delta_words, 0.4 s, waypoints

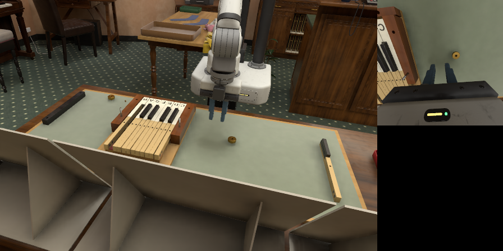R 106 426 702, 0 100 1, 97 1 -25, 24. Base. Camera 529, 2 55 83, 100 -4 0

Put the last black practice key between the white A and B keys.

R right 154 up 1 near 36 tipaway 0 B500500500
